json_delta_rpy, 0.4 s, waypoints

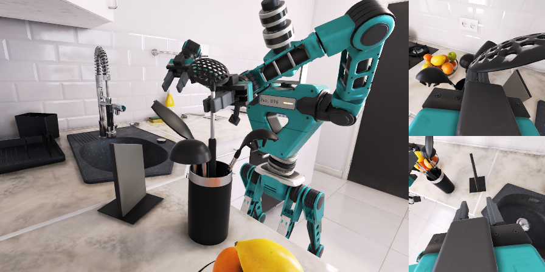R 454 -189 1219, 67 36 -64, 47 -88 0, 44. L 555 114 1206, 94 27 -19, 26 -96 -8, 8. Camera 896 473 1279, -64 -71 -28, -75 66 3

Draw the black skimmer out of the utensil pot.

{"right": {"position": {"x": -0.2, "y": -0.1, "z": 0.1}}, "left": {"position": {"x": 4.3, "y": -18.5, "z": 86.6}, "rotation": {"roll": -1.7, "pitch": 1.1, "yaw": -4.8}, "grip": 0.00}}
